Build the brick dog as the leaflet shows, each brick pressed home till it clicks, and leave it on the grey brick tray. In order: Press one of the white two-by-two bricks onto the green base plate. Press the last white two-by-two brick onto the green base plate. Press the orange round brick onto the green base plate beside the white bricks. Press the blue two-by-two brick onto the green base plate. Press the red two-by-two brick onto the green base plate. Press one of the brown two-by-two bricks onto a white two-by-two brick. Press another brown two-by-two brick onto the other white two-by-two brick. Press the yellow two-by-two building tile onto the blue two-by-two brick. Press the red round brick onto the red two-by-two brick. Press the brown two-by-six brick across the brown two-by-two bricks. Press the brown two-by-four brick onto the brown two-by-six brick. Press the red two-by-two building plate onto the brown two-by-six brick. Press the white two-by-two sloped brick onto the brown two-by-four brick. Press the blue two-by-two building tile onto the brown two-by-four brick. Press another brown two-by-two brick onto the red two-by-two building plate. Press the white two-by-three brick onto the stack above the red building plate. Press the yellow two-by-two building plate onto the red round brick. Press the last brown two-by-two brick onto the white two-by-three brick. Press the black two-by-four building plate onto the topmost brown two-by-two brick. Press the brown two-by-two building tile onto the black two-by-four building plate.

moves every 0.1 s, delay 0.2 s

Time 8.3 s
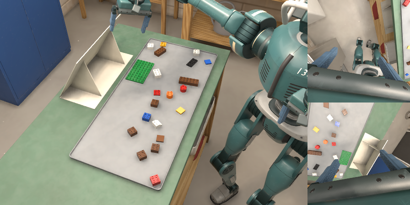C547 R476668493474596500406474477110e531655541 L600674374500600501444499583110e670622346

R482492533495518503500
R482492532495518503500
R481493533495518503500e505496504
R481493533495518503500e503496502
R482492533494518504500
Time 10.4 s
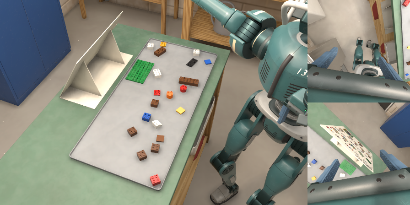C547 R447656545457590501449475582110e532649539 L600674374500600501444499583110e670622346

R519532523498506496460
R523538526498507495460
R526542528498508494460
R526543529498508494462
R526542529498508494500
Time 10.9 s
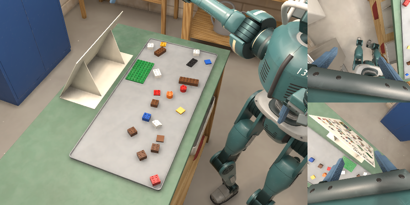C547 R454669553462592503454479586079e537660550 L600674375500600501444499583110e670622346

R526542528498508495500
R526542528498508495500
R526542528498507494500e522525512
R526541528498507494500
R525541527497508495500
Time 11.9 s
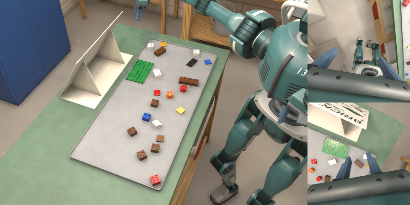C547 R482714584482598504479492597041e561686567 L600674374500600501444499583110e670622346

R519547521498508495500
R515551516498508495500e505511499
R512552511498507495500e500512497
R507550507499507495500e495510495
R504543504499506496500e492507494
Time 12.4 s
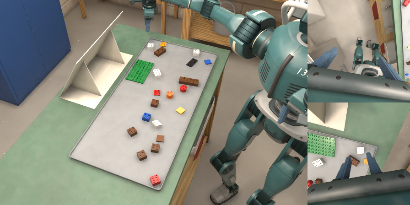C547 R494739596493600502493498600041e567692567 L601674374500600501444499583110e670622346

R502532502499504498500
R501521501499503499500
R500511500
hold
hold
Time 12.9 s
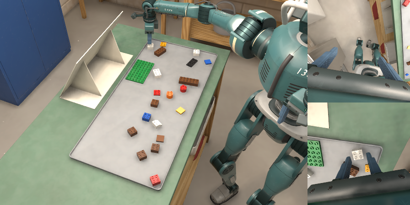C547 R496760598500600500503500600041e563696565 L600674374500600501444499583110e670622346

hold
R503506498
R505511497500501500500
R504514498
R502513499
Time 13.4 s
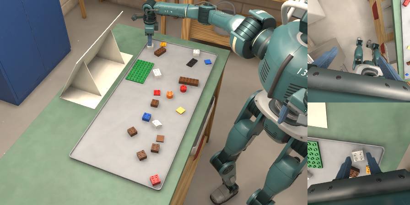C547 R497762597500600500503500600041e563697565 L600674374500600501444499583110e670622346

R500511500
R499508500
hold
hold
R500500500500500500460
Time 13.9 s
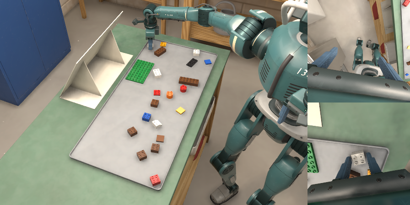C547 R497768597500600500504500600041e563699564 L600674374500600501444499583110e670622346

hold
hold
hold
hold
hold
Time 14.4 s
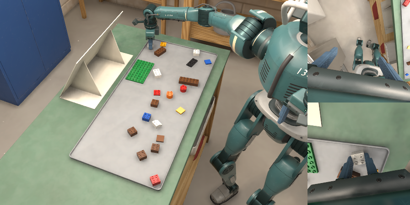C547 R497768597500600500504500600031e563699564 L600674374500600501444499583110e670622346

R500491497
R498483492500501500500
R494483478500503500500e506500503
R489489463500506500500e503505500
R486493455500507500500e500504499
R485496453500507500500e496502498
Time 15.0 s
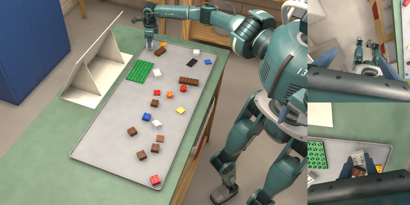C547 R496762590500600500507500600031e566698565 L601674374500600501444499583110e670622346

R485497453499507500500e492503496
R485497452499508500500e489501495
R485497452499508500500e487498495
R485497455500507500500e483488497
R489498466500505500500e484465503
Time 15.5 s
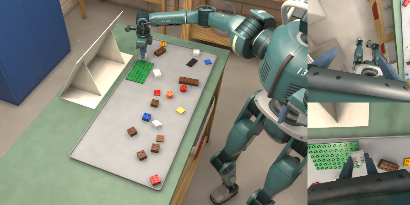C547 R488760565500600500521499598031e563699564 L600674374500600501444499583110e670622346

R493499476499503500500e484460503
R495500480499503500500e486472499
R494500481499503500500e488483496
R494500482500502500500e488485495
R494499479500503500500e486482494
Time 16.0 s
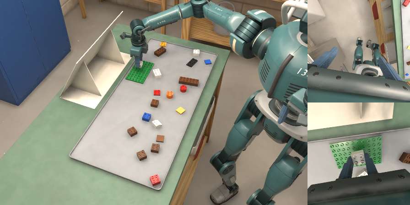C547 R483760549500600501529499596031e555686563 L600674374500600501444499583110e670622346

R492499473500504500500e481479490
R493503476499503500500
R496508486
R499509496
hold
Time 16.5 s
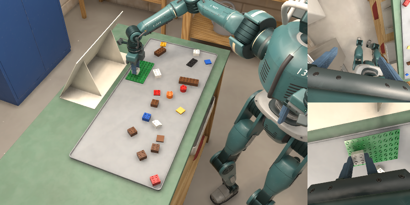C547 R480760537500600500534500594031e546676559 L600674374500600501444499583110e670622346

hold
hold
R502501500500501500500
R503503500500502500500
R503506500
R501508500
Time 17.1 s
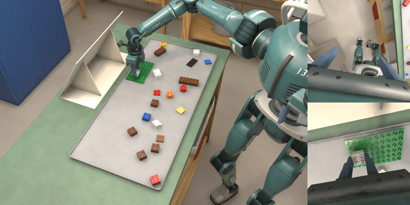C547 R480762537500600500535500594031e544675558 L600674374500600501444499583110e670622346

R500507500
R500505500
R500503500
R500503500
R500505500
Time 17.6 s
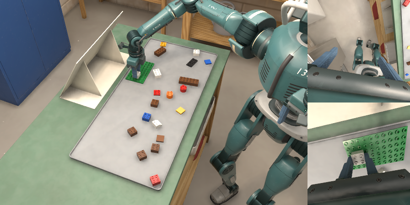C547 R480766537500600500536500593031e543675557 L600674374500600501444499583110e670622346

R500508500
R500511500e497501496
R500511500e497502497
Re498502497
hold
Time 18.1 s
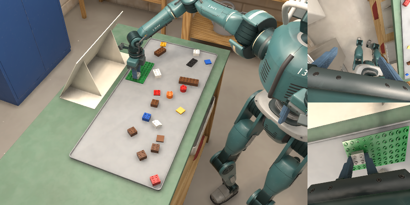C547 R480766537500600500536500593031e542675556 L601674374500600501444499583110e670622346

hold
hold
R501506500
R500502500500500500510
R500500500
hold
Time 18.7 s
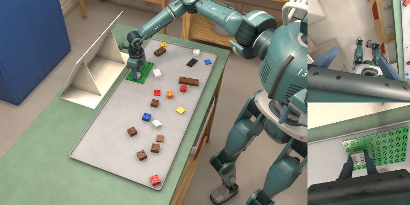C547 R480766537500600500536500593031e543675556 L601674374500600501444499583110e670622346

hold
R500498500
R500487500
R503476502500501500500
R517478509500507500500e527510519
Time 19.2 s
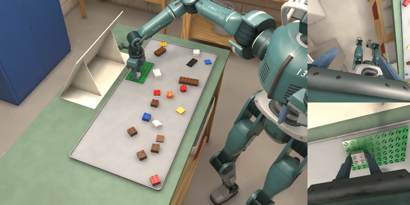C547 R480766537500600500536500593041e543676557 L600674374500600501444499583110e670622346

R531486518500514500500e538510523
R539494524500518500500
R539498525500519500500
R540501524500519499500
R540503523500519499500e544507512
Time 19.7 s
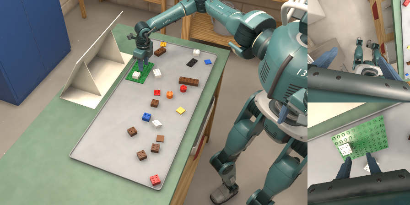C547 R491757543499600500551500586041e559681567 L600674374500600501444499583110e670622346

R540504524500519500500e544508509
R540503524500519500500e544507506
R540503524500519499500e544503504
R540503523500519499500e542503501
R539503523500519500500e543501499
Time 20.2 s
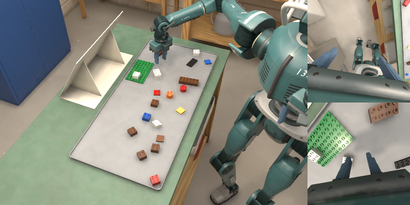C547 R513758556500600500578500562041e584685573 L600674374500600501444499583110e670622346

R539503523500519500500e541497497
R540503523500519499500e536485497
R540503523500519499500e530471497
R539503523500519500500e523462497 Le500500500
R539503522499519500500e520460495
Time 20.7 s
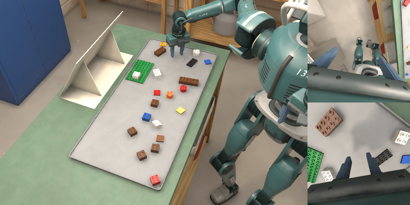C547 R534760569500600500595500531041e606683572 L600673374500600501444499583110e670622346

R538503521499518500500e515466494 Le500503501
R534501520500516500500e512473494
R528502517500513500500e507476495
R519502511500509500500e499482497
R510501506e499488498
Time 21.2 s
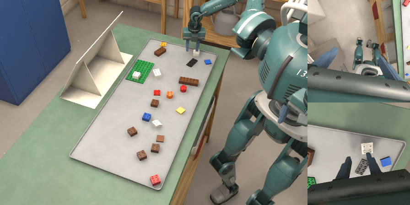C547 R554761581500600500600500497041e616664570 L600673374500600501444499583110e670622346

R503500502
hold
hold
R500505498500501499500
R500510496500502499500e490498503
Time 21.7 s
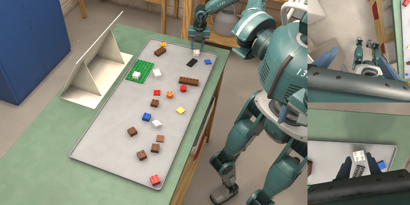C547 R560761584500600500599500489041e616659569 L600674374500600501444499583110e670622346

R500513497500501500500e488497503
R500512499e488498503
R500509499e491498502
R500506499e491498502
Re495498501
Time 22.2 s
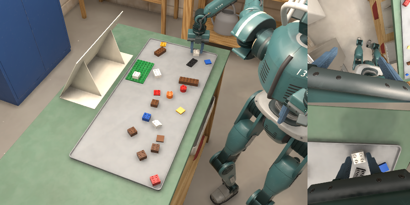C547 R559767583500600500599500487041e612659570 L600674374500600501444499583110e670622346

R500501500
hold
R500500500500500500460
hold
hold
hold
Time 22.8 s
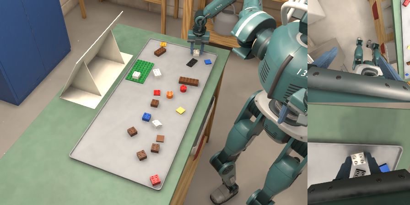C547 R560768583500600500599500487038e609658571 L600674374500600501444499583110e670622346

hold
hold
R496491499e494491499
R490483496500501500500e486480498
R476484489500502500500e470477499
R461490483500504500500e462486501
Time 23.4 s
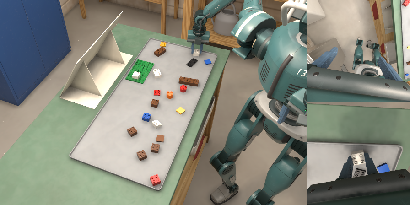C547 R559766583500600500599500487031e609657570 L600674374500600501444499583110e670622346

R453496480499504500500e461499503
R451498479499505500500e463506503
R451498480500505500500e466511503
R451499479501504500500
R451499479500504500500
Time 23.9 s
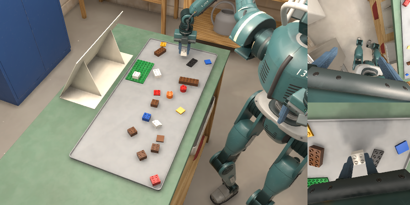C547 R539761574500600500598500480031e590652571 L600674374500600501444499583110e670622346

R451500479500505500500
R451499480500505501500
R450499480500505501500e466521494
R451499480500505500500e467522492
R452499480500504500500e465522489
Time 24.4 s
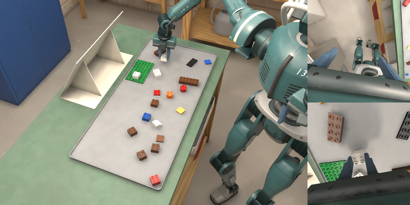C547 R513761563501600500596499472031e571659570 L600674374500600501444499583110e670622346

R457500482501504500500e469520488
R464501485501503501500
R477505490500502501500
R490509496
R498507500
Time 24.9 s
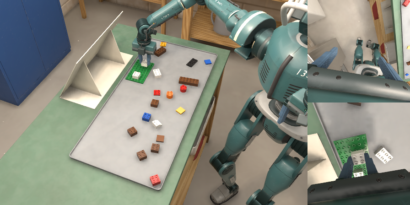C547 R489761553501600500594499465031e554671564 L600674374500600501444499583110e670622346

R500503500
hold
hold
R499502500
R498504500
R498505500
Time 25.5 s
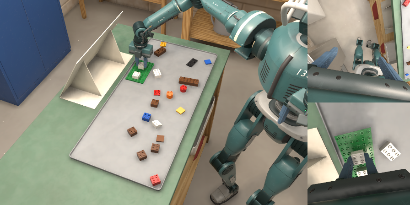C547 R486763552500600500593500464031e551672562 L600674374500600501444499583110e670622346

R499504500
R500503499
R500503499
R500505500
R500507500
